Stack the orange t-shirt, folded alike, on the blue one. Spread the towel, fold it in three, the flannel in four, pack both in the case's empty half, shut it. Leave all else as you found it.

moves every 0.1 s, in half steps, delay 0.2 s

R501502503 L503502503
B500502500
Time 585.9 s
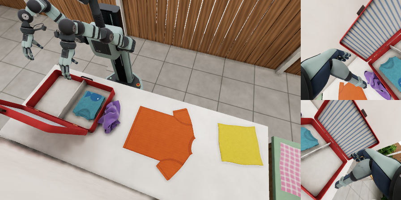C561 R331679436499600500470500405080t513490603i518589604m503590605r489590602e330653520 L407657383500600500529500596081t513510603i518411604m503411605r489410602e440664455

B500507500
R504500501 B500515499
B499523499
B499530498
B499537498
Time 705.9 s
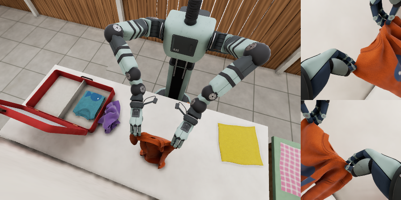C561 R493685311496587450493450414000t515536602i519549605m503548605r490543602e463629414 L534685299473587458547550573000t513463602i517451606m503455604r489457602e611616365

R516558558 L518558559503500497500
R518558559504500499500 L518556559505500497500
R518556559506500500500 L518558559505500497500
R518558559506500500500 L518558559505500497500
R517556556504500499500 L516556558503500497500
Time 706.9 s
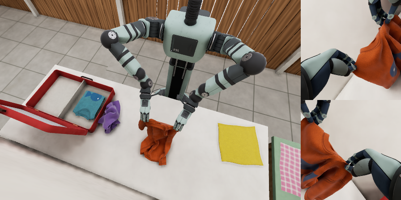C561 R502715341496591458492458410000t515536602i519549605m503548605r490543602e456640416 L543715328477591465549542576000t513463602i517451606m503455604r489457602e609624360

R516556558504500499500 L518556559503500497500r500501500
R516558558504500499500 L518558559505500497500
R518556559504500499500 L516556558505500497500
R520558559504500499500 L518558559505500497500
R518556559504500499500 L518556559505500497500
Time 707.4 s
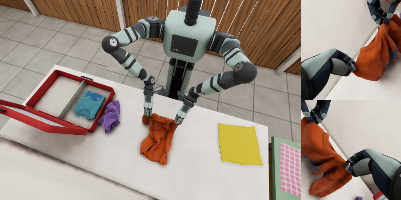C561 R506730356497592462492462408000t515536602i519549605m503548605r490543602e457646413 L548730344479592468550538578000t513463602i517451606m503455604r489458602e603635356

R519558561506500500500 L518556559503500497500
R519558561506500500500 L518556559503500497500
R518556561507500498500 L518556559505500497500
R516554560506500500500 L518556559505500497500
R518554561504500499500 L519554561505500497500
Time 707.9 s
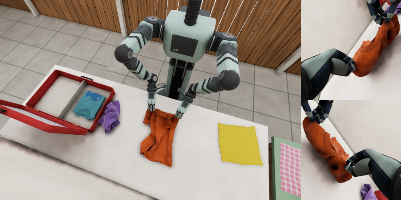C561 R511744371497594467492467406000t515536602i519549605m503548605r490543602e481648396 L552744359482594472551534579000t513463602i517451606m503455604r489458602e591647356

R519556563504500499500 L519554561505500497500
R519552563506502500500 L518552561505500497500
R517552563506502500500e528560499 L518552561504500495500
R514550559506500500500e514552503 L514548558504500495500
R514544553e503546505 L514544551e477554518
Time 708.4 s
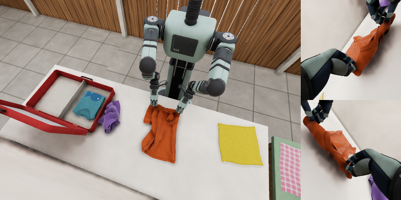C561 R516757387498596471491471405000t515536602i519549605m503548605r490543602e505661390 L557757374484596476552529581000t513463602i517451606m503455604r489458602e584664358

R513534542504500501500e490538505 L514534541503500499500e477540518
R509524530e485526506 L509524530503500499500e490530511
R505514516502500501500 L505514516e501516504
L502506507e502504501
Le501498498
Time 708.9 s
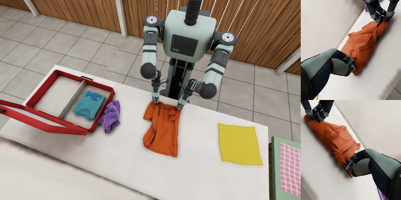C561 R518765396498596474492474404000t515536602i519549605m503548605r490543602e504671391 L560765384486597478552526581000t513463602i517451606m503455604r489458602e580675362

hold
hold
R499500502
hold
hold
L499504502
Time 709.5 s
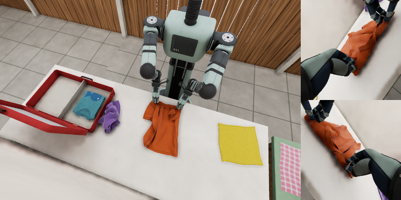C561 R518765396498597474492474404000t515536602i519549605m503548605r490543602e504670391 L560765384486597478552526581000t513463602i517451606m503455604r489458602e580675362

hold
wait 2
L502500501
Re501498498 Le503498497
R499500502e501498496 Le506500494
Re502498494 Le510504491
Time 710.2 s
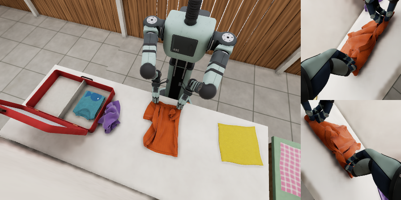C561 R518765396498597474492474404000t515536602i519549605m503548605r490543602e504670391 L560765384486597478552526581000t513463602i517451606m503455604r489458602e581675362

Re504500495 Le512506489
Re504500495 L499500502e515508488
Re501500496 Le515508488
Re501500496 Le516510489
Re501498498 Le518510489
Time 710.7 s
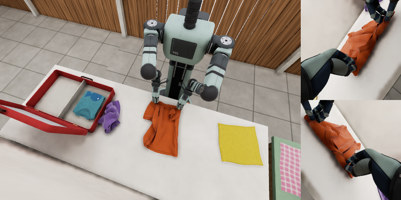C561 R518765396498597474492474404000t515536602i519549605m503548605r490543602e505671390 L560765384486597478552526581000t513463602i517451606m503455604r489458602e584677359

Re501500498 Le518510489
Re500500500 L501502503e520512490
R501502503e500498500 Le520510490
Re499498502 Le517508493
R501504503 L499504502
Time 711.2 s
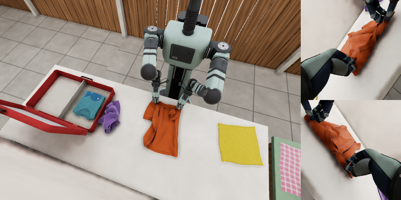C561 R518765396497597474492474404000t515536602i519549605m503548605r490543602e505671390 L560765384486597478552526581000t513463602i517451606m503455604r489458602e588681357

Re499498502 L499504502e505502497
R500502500 Le501498498
hold
hold
hold
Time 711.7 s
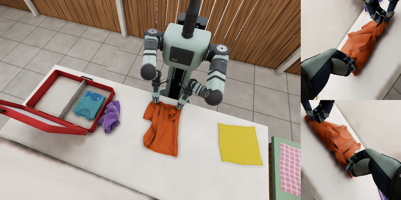C561 R518765396497597474492474404000t515536602i519549605m503548605r490543602e505671390 L560765384486597478552526581000t513463602i517451606m503455604r489458602e589681356

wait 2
R500502500 L500502500 B499500500
R499502496 L499502496 B497500500
R497502491 L497502491 B495500500
R496500488 L496502486 B492499500
R493500483 L496502482 B490499500
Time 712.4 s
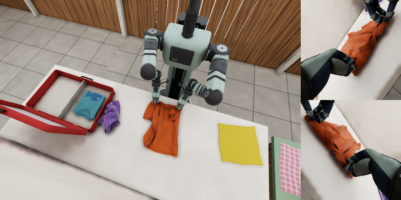C561 R518765396498597474492474404000t515536602i519549605m503548605r490543602e504671391 L560765383486597478552526581000t513463602i517451606m503455604r489458602e590680357

R492502478 L494502479 B488499500
R494502475 L493502477 B486499500
R492502472 L492502472 B485499500
R492500472 L491500472 B484499500
R491500470 L491500472 B484499500
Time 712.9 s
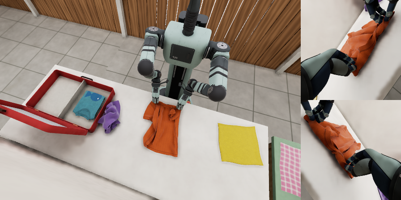C561 R518765396497597474492474404000t515536602i519549605m503548605r490543602e498668399 L560765383486597478552526581000t513463602i517451606m503455604r489458602e595676362

R491502470 L493502470 B484499500
R492502472 L492502472 B485499500
R494500475 L492502474 B486499500
R493500477498500499500 L493502477 B488499500
R494502481 L494502481 B489500500
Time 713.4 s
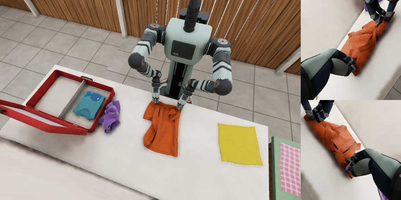C561 R518765396497597475492474404000t515536602i519549605m503548605r490543602e481670413 L560765383486597478552526581000t513463602i517451606m503455604r489458602e604674369

R497500484 L496502486 B492500500
R497500489 L499502491 B494500500
R497502495 L499502496 B497500500
L499502497
hold
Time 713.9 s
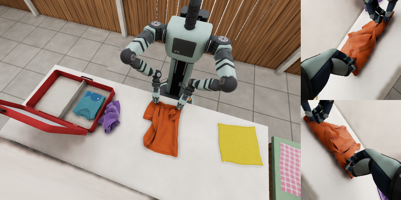C561 R518765396497597474492474404000t515536602i519549605m503548605r490543602e473674422 L560765383486597478552526581000t513463602i517451606m503455604r489458602e610674372

hold
hold
hold
hold
Le513504498
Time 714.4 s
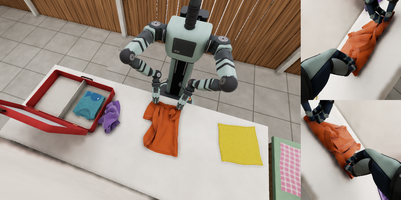C561 R518765396497597474492474404000t515536602i519549605m503548605r490543602e473674422 L560765383486597478552526581000t513463602i517451606m503455604r489458602e610674372

hold
Re496500501 Le522512499
hold
Le519520500
hold
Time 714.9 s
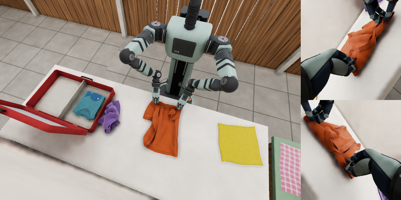C561 R518765396497597474492474404000t515536602i519549605m503548605r490543602e473674422 L560765383486597478552526581000t513463602i517451606m503455604r489458602e612675372

Le515524501
Le513528500
Le512530502
Le508526503
hold
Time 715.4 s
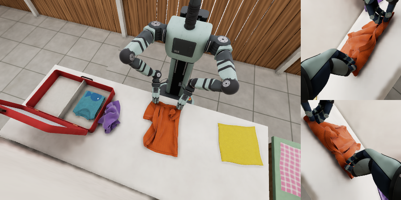C561 R518765396497597474492474404000t515536602i519549605m503548605r490543602e473674422 L560765383486597478552526581000t513463602i517451606m503455604r489458602e615682372

hold
hold
Ri498488495 L501502503t502485493r500499500
R501502504t500507497i498493497m500498498r500504500 L503502505497500501500t501493497i500508497m500499500r500495500
R500502506t499494501i499502500m500505500r500511500 Lt500506501i501498499m500492501r500490500
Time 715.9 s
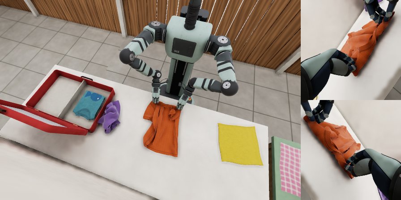C561 R518765396497597474492474404000t515536602i519549605m503548605r490543602e473674422 L560765383486597478552526581000t513463602i517451606m503455604r489458602e616684372

R502502507t498486502i499508500m500509500r500515500 L503502505t499515502i501492500m500488501r500488500
Rt498484502i500509500m500510500r500511500 L503502505497500501500t499517502i501491500m500488501
R500502506r500506500 L503502505m500493500r500492500
R500500506t500495500m500503500 L501502504497500501500t500506501i500497500
R503498505t500499500 L501498504497500501500t500501500
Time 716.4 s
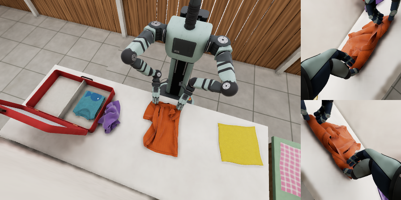C561 R518765397497597474492474404023t512522604i518557605m503558605r490557602e477672420 L560765384485596476552528581023t512478604i518443605m503442605r489445602e615685372

R501486503496500499500 L499486502495500503500
R498472499492500499500i500499500m500499500 L498470499492500504500
R499458491489500503500 L496456492489500507500
R496452486487500502500 L493450483489500509500e529490501
R487454477487500502500 L485454476489502507500e515478499
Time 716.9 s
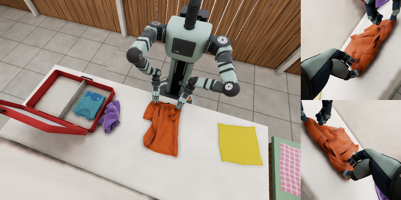C561 R519759396497595469492469405024t512521604i518558605m503558605r489558602e488663415 L560759383482594471551534579025t513479604i518442605m503442605r489442602e622687372

R484458467487500502500 L481458468489500507500e501466496
R478466459489500501500 L478464459490500505500e485452495
R474468453489500501500e432480534 L476468452492500506500e461432495
R474472453e380502561 L479472451e436410502
R473472455496498501500e373510571 L479476457497502501500e398380516
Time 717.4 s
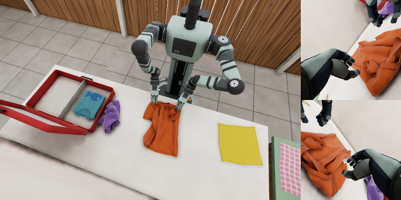C561 R514748386496591460492459409024t512521604i518557605m503557605r489558602e488653418 L555749373476590463549544576024t513479604i518442605m503442605r489442602e619676372

R472476463e399510567 L484482467502502501500e351350547
R477484473502496501500e439504551 L498486468503500499500e340352586
R482484479504498499500e465492537 L508484465501500496500e362382603
R482484477504496499500e478484528 L515486463504502495500e390420600
R480486477507494498500e485478525 L514486465506504494500e424450582
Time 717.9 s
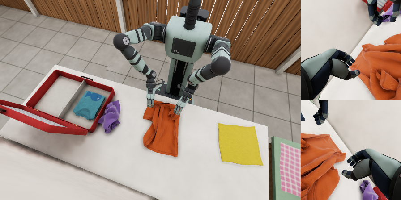C561 R507743377497591460494460409024t512521604i518557605m503557605r489558602e466654433 L552743364476590464550543575024t513479604i518442605m503442605r489442602e586644387

R478488478511494499500e490476522 L510482465508504494500e467468548
R470486475513492500500e494472523 L513482462513506492500e520472509
R463484471516488501500e498466525 L522482455518510489500e558470484
R461486470523486501500e501466522 L527484450521514488500e563472481
R465486473525488502500 L528486455520514485500e547478491
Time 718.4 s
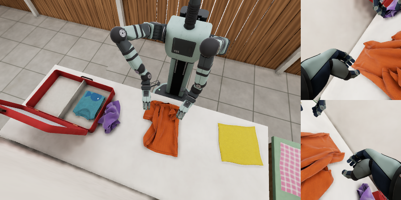C561 R500739370500595469500469405024t512521604i518557605m503557605r489558602e464647439 L556739353482595474557532576024t513479604i518442605m503442605r489442602e581634396

R467490480521490501500 L525490462518510485500
R475494487516490501500 L522494473515508488500
R484496492510494501500 L516496484511506493500
hold
hold
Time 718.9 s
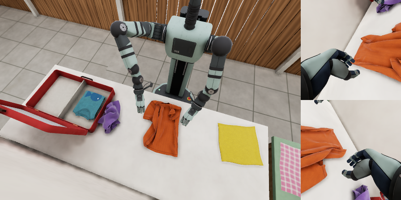C561 R492737366501599486509485401024t512521604i518557605m503557605r489558602e465643441 L561737345490599489566514574024t513479604i518442605m503442605r489442602e590630394

R501502503500500500500
hold
hold
hold
B501500500
B507501500
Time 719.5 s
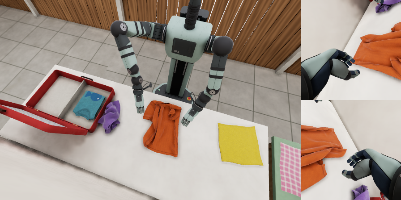C561 R492737365501599486509486401024t512521604i518557605m503557605r489558602e465643441 L562737344490599490566514574024t513479604i518442605m503442605r489442602e590630394

B519502501
B531503502
B540504503
R499504496 B545505503
B545505503
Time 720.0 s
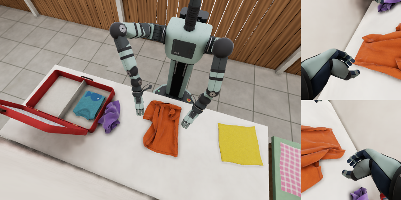C561 R491736357501599486509486401024t512521604i518557605m503557605r489558602e462643429 L560736336490599490566514574024t513479604i518442605m503442605r489442602e587631383

B541504502
B532503502
L501500504 B520502501
B508501501
L504496508498500499500
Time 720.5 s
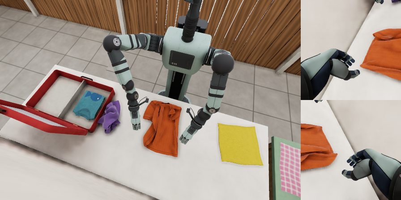C561 R486737335502599486510486401024t512521604i518557605m503557605r489558602e458643411 L556737315491599490565514575024t513479604i518442605m503442605r489442602e584630365

L503498505
hold
L499506497
hold
hold
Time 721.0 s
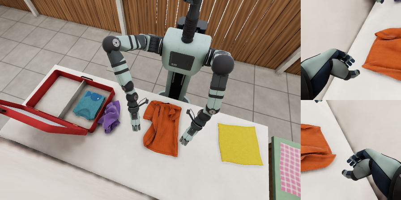C561 R487736335501599486510486402024t512521604i518557605m503557605r489558602e458643410 L556736315491599489565514575024t513479604i518442605m503442605r489442602e583631365

hold
R501502503 L501502503
R500512500e500512500 L502514501e500512500
R500530500e500528500 L502530501e500528500
R501546503e501542498 L502544501e500542500
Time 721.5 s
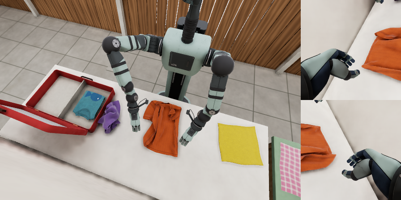C561 R486737335501599486510486402024t512521604i518557605m503557605r489558602e458644410 L556737315491599489565514575024t513479604i518442605m503442605r489442602e583631365

R501552503e501548496 L501552503e499548496
R501552503e499548496 L499552502e499548496
R502546501e501544498 L499546502e501544498
R502532501e501536504 L502534501e502534507
R501514503 Le501518509
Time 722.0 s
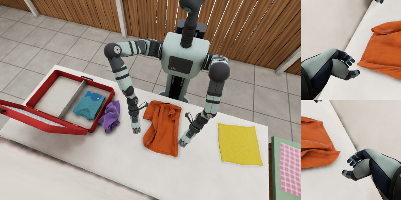C561 R486749335501599486510486401024t512521604i518557605m503557605r489558602e458655409 L556749315491599489565514575024t513479604i518442605m503442605r489442602e583643364

L501502503
hold
hold
hold
R504498493502492501500t500497500i500504500m500503500r500503500 L497502497503508499500
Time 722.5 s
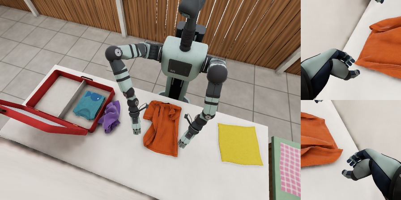C561 R486752335502599486510486402024t512521604i518557605m503557605r489558602e458658410 L556752315491599489565514575024t513479604i518442605m503442605r489442602e583646365

R508496488504484501500t500494500i500507500m500507500r500507500 L492500491503518497500
R512494483508476503500t500493500i500508500m500508500r500508500 L488500485504526495500
R514494477509470503500 L485502482506532494500
R515494475509468503500 L482502484506534494500
R514496477508468503500 L484502484504534493500
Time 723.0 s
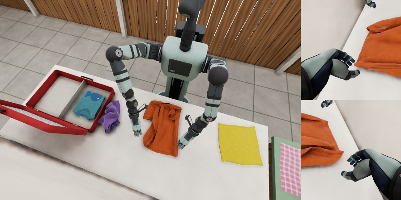C561 R488751332502600490523490403036t512515604i518564605m503564605r489565602e460658408 L554752313493599493575510565024t513479604i518442605m503442605r489442602e585648362

R515496480506468502500 L486502485504534493500
R515496480506468502500 L485500487504534493500
R515498480506468502500 L487500487502532494500
R515500480503468503500 L487500487501532496500
R515500482503468503500 L489500488501532498500
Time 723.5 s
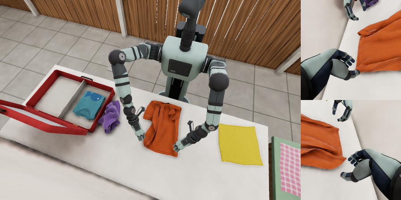C561 R492749326501600498550497413039t512514604i518566605m503566605r489566602e465660402 L550752308498600499592502539024t513479604i518442605m503442605r489442602e586653358

R515500482501468503500 L491502490501532498500
R513502481500466500500 L492504491501532498500
R515504482500466500500 L491504490500532500500
R514508484500466500500 L491508490500532500500
R514510484500466500500 L492514491500532500500
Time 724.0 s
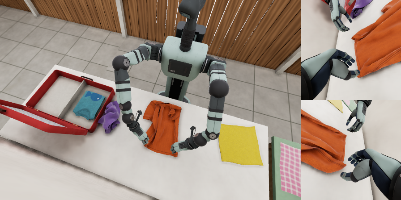C561 R495749321500600500573500432039t512514604i518566605m503566605r489566602e469665396 L547752305500600500599500511024t513479604i518442605m503442605r489442602e588661353

R513514485500466500500 L494520492500530500500
R513516485498468499500 L494522494500528500500
R513518487498470499500 L495522496499528502500
R510516489500472500500 L497522497499524502500
R509514492499478502500 L499518497500518500500
